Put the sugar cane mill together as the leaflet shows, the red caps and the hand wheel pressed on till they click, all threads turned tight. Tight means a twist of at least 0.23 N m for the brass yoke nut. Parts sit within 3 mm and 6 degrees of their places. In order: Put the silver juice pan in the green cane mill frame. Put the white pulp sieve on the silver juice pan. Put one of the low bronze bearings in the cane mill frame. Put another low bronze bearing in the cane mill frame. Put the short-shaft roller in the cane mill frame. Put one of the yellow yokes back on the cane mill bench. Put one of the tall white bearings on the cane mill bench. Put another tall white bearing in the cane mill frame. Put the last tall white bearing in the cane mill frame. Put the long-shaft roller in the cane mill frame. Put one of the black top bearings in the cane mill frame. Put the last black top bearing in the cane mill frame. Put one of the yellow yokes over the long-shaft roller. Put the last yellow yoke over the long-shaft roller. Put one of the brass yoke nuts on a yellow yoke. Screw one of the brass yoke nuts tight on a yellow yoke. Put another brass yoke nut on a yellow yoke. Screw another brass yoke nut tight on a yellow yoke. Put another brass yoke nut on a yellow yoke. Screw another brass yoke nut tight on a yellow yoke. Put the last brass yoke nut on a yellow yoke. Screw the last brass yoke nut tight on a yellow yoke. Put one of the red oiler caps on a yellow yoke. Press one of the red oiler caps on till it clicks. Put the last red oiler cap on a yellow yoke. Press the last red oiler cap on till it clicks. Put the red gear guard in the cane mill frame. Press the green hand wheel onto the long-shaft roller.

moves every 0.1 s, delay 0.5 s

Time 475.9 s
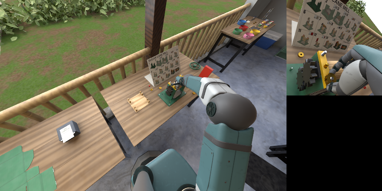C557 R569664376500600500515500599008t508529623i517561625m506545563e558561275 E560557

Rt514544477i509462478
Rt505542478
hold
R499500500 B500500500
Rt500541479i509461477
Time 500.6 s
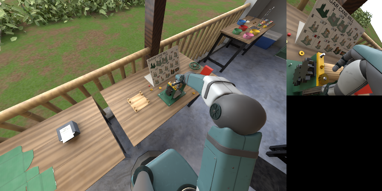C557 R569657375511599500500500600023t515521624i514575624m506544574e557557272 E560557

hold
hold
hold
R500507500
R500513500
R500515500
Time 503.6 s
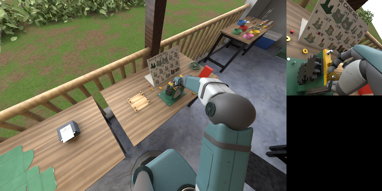C557 R568665375511599499500501600004t510533623i524560622m506544568e557561276 E560557

R510498497t497521488i504471484
Rt497521487i505470483
Rt497522486i505470482
R510499496t497522486i505469482
Rt491488507i498510503m500499511
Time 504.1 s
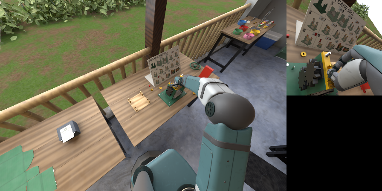C557 R568665376502600500511500599000t524553616i518556621m506544564e558561275 E560557

R506500494t490488508
R500500498500500500500t491488506i499500501
R497503500t494504498i503478492m500500501
Rt498519486i507462480m500500497
Rt501525481i509461476
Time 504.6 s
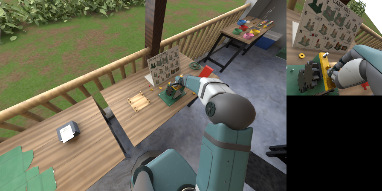C558 R568664377500600500514500599000t525555617i517557623m506545563e558561275 E560557

R500503498t500525482i508462477m500500497
Ri508464478m500500497
Rt498524483m500500497
R500499499500500500500t498523482i507466479m500500497
Rt499523482i507467480m500500497
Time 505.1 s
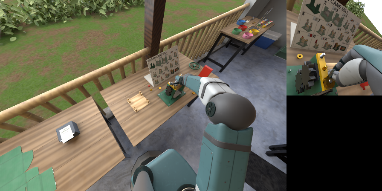C557 R568663378500600501514499599000t521556619i516560624m506543572e557561275 E560557

R500500499t499522481m500500497
Rm500500497
Rt498521482i506469481
R501500498t499514487i504474485
Rt495491501i500494498m500501503
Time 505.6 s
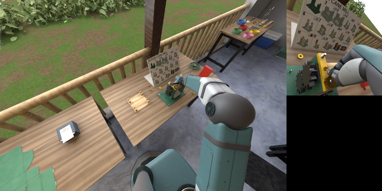C557 R568664378500600501514499599000t524556618i516558624m507544568e557562276 E560557

Rt491466508i496516506m500500505
Rt491461508i495524507m499500509
Rt492465507i495526506
Rt495474505i498514502m500500505
Rt495480505i499503500m500500502
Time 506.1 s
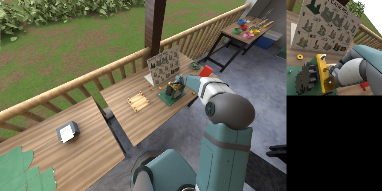C557 R568663378500600501514499599000t527561613i517552621m507544564e557562275 E560557

Rt495487504i499500500
R500500500t498500502
R499499500t499505500
Rt500506500
hold
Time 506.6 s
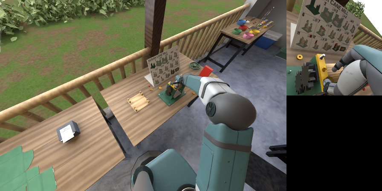C557 R568662378500600501515499599020t519526620i513579629m506544573e557561276 E560557

hold
hold
hold
hold
Rt500501501
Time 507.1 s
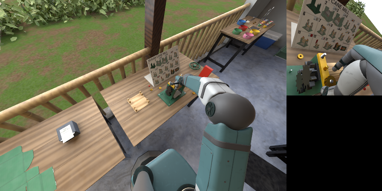C557 R568664378500600501514499599028t515518623i513579629m506543574e557562276 E560557

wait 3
R502497498
R504491495499501500500
R505487495
R503485497
R501488499
hold
hold
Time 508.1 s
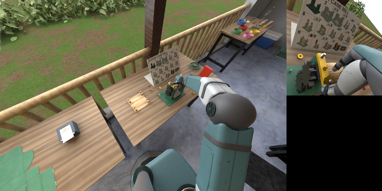C557 R568663377500600501515499599025t516521625i513579629m506543574e557561275 E560557

hold
hold
hold
R499500500500497498500
R498500500499494496500
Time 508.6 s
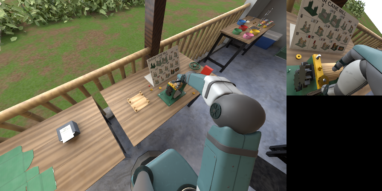C557 R569657376500600500515500599025t516521625i513579629m506543574e557558273 E560557

R498501500499493495500
R499501500500492494500
R499501500500493495500
R499500500500495496500
R499500500500497498500
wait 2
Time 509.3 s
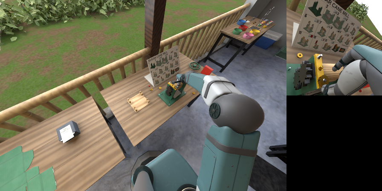C557 R569657376504600499510500600025t516521625i513579629m506543574e557558273 E560557

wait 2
R500507499
R500513499
R500515500
R501514500
R500508500
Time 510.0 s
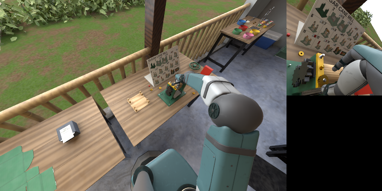C557 R569658376511599500500500600025t516521625i513579629m506543574e557558273 E560557

hold
R500500500
hold
hold
hold
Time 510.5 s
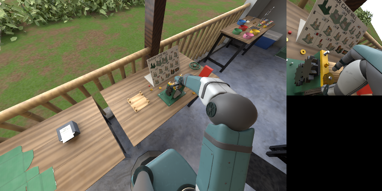C557 R569664376511599500500500600025t516521625i513579629m506543574e557561275 E560557

hold
hold
R501499500
hold
hold
R500500499
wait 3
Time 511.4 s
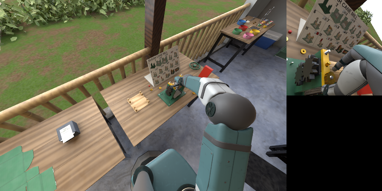C557 R569664376511599500500500600025t516521625i513579629m506543574e557561275 E560557

hold
hold
R500500500
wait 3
Rt499504500i500521496
hold
Rt500504500
Rt500504500
Rt500504500
Rt500504500i500509498
Rt500501500
Rt501509498i500497501m500500499
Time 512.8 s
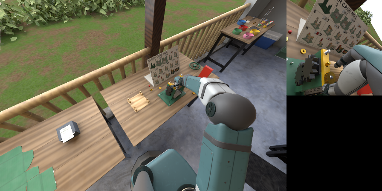C557 R569664376511599500500500600029t515524625i513593627m506544574e557561275 E560557

Rt502524491i501477503m500500497
Rt504538482i502458502
Rt505539480i503459498m500500497
Rt506538482i503469493m500500497
Rt508553476i507462478m500500497
Rt508557474m500500497
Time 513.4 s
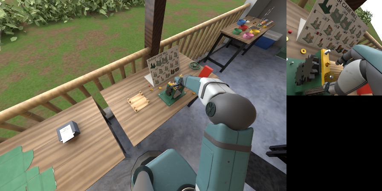C557 R569664376511599500500500600030t515527625i513601625m506544574e557561275 E560557

Rt509558471i507466479m500500497
Rm500500497
R493499501499501502500t513539476i504469483m500501498
R495498495500506504500t511530480i504475486m500499499
R498500494500509507500i504474486m500498500
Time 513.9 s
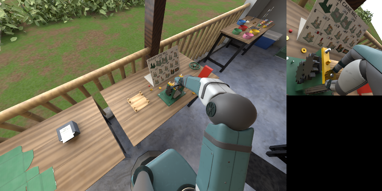C557 R569665375511599499500501600006t514534624i514566628m506544569e557561276 E560557

R498500494500510507500m500498500
R498500494500507505500t506493504i498506503m500494508
R498500494500504503500t508509496i501490497m500493506
R498500493t511524486i504475488m500495503
R498501493499500500500t512526479i505467480m500498502
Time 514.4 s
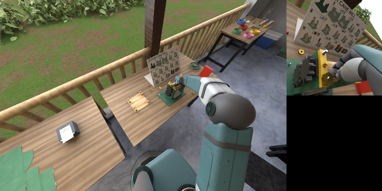C558 R570664377508600500505499600000t510560619i518558622m506550566e557562275 E560557

Rt512530479m500499501
Ri505469482m500498501
R500498498500500500500t507502501i499494499m501495507
R499498498t509517491i502480491m501494504
Rt512531479i505469481m500496502
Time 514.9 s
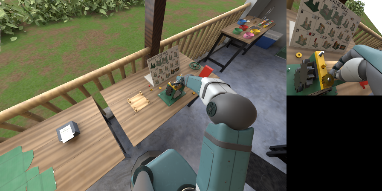C558 R570664377500600501515499599000t509559619i518558623m506548567e558561275 E560557

Rt512533478m500498500
R500499499500500500500i505469480m500499500
hold
Ri505471481m500498500
Rt511531478i506472482m500498500
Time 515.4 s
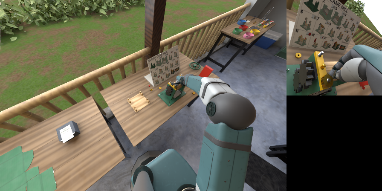C557 R570664378500600501515499599000t509557620i518555623m506548567e558562275 E560557

Ri507473483m500499500
Rt510525482i506476487
Rt506501496i504493498m500497503
Rt504473503i502514505m500495506
Rt504462504i501522506m500497506
Rt502465504
Rt502463505i498511501m500499503
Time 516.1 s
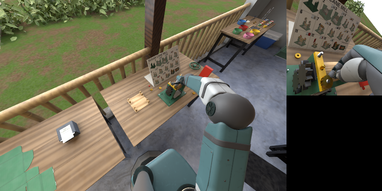C557 R570664378500600501515499599000t508559619i517552622m506550566e558562276 E560557

R499505496t504467504m500498502
Rt505472504i498500499m500498502
Rt506478503i499500499
Rt500503502i498500499
Rt498512500i500500499
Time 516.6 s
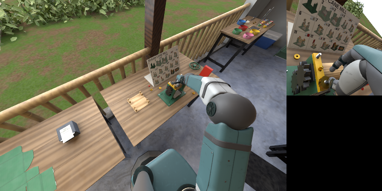C557 R570662379500600502515498599009t512536619i519573628m506546572e558562276 E560557

Rt497514500i499500499
Rm501499500
Rt500504500i498499499
R499496498
R498490495499500500500t501503501
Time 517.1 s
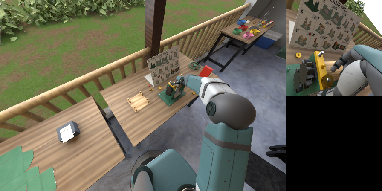C557 R570664378500600501515499599035t516509624i516574627m506544574e558562276 E560557

R498486494
R499485496t500501500
R500489498
R500495500
Rt500499500
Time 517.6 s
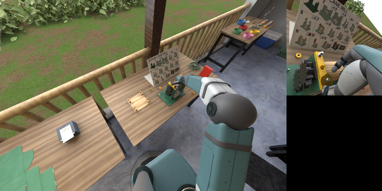C557 R570663377500600501515499599023t515520624i515572625m507543574e558562275 E560557

hold
hold
hold
hold
hold
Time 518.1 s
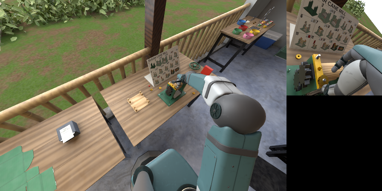C557 R569657376500600500515500599021t515521624i515572625m507543574e557558273 E560557

hold
R499500500500497498500
R499500500499494496500
R499501500499493495500
R499501500500492495500
R499501499500493495500
R499500499500495496500
R499500500500497498500
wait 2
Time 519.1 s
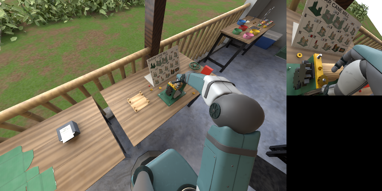C557 R569658376505600499508500600022t515521624i515572625m507543574e557558273 E560557

hold
R500507500
R500513500
R500515500
R500514499
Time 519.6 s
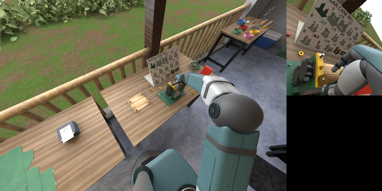C557 R569658376511599500500500600022t515521624i515572625m507543574e557558273 E560557

R500508499
hold
hold
Rt500505500i500495500
hold
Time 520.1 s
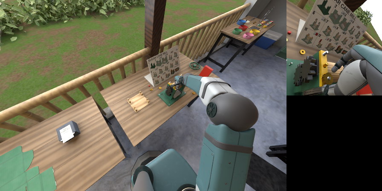C557 R569663376511599500500500600022t515521624i515572625m507543574e557560275 E560557

Ri500495500
Rt500504500i500495500
Rt500504500i500495500
Rt500504500i500495500
Rt501507498i502492498
Rt502524492i504476491m500500497
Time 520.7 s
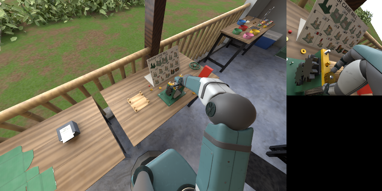C557 R569664376511599500500500600016t515525624i515568625m507543574e557561275 E560557

Rt505538482i508462480
Rt506542479i509459477m500500497
Rt506542478i509459476m500500497
Rt506541479m500500497
Rm500500497
R499499500500504503500m500500497
R500499500500508506500
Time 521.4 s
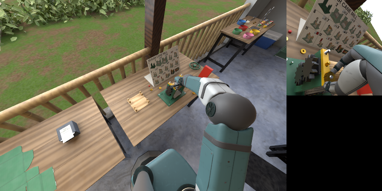C557 R569664376511599500500500600009t515529624i515563625m507543572e557561275 E560557

R500499500500510507500m500500497
R500499500500509507500
R500500500500506504500m500500497
hold
hold
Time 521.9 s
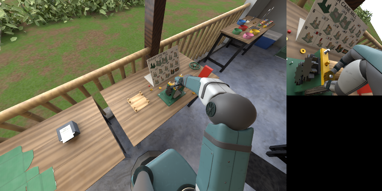C557 R569664376509600500503500600008t515530624i515563625m507544568e557561275 E560557

Rt508532487i507468485m500501499
Rt503512497i502488497m500501500
Rt500499500i500501500m500500501
Rt500497500i500503500
Rt500496500i500505500
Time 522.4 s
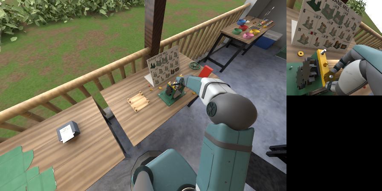C557 R569664376500600500515500599008t511530623i515563625m507544564e558561275 E560557

Rt502491500i500509500m500499505
Rt504491500i500509500m499500506
Rt503495500i500504500m499500506
Rt502499500m499500505
Rt501501500m500500504
Ri500499500
hold
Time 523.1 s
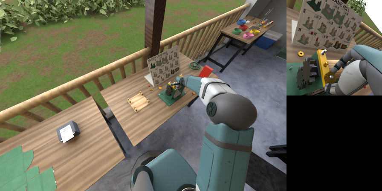C557 R569664376500600499515501599016t511525624i515569625m507544565e558561275 E560557

hold
R499499500500496497500
R498499500500492494500
R498500500500490493500
R499500500500491494500
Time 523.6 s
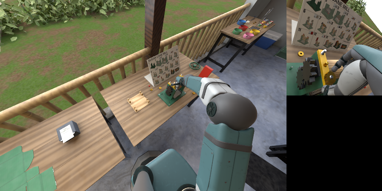C557 R569664376500600499515501599023t515520624i515573625m506543573e558561275 E560557

R499500500500494496500
hold
hold
hold
Rt500504501i500495500
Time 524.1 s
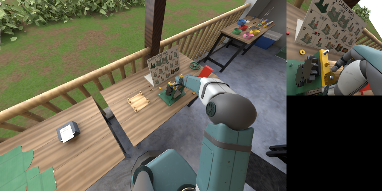C557 R569664376508600500503500600023t515520624i515573625m506543574e557561275 E560557

hold
Rt500504500i500495500
Rt500505500i500495500
Rt500505500i500495500
Ri500495500
Rt500500499i500497500
Rt501516495i502484495m500500499
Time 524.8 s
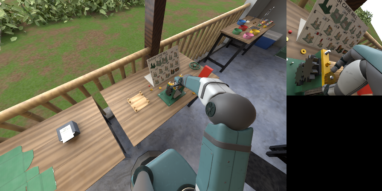C557 R569664376511599500500500600019t515523625i515570625m506543574e557561275 E560557

Rt503533487i505469486m500500497
Rt506544478i509459476
Ri508460477m500500497
Rm500500497
R501499500500502502500m500500497
R502499500500506505500m500500497
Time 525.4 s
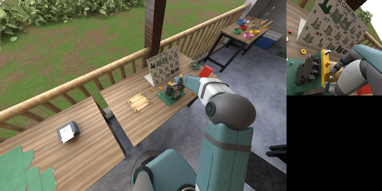C557 R569664376511599500500500600011t515528624i515564625m506543573e557561275 E560557

R503499500500509507500
R503499500500510507500t510542478m500500497
R503499499500508506500
hold
Rt511542478m500501498
hold
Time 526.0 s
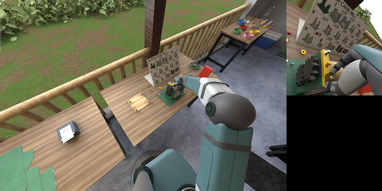C557 R568664376509600500502500600009t512529624i516563625m506544568e557561275 E560557

hold
R500500499
hold
hold
hold
R500500500
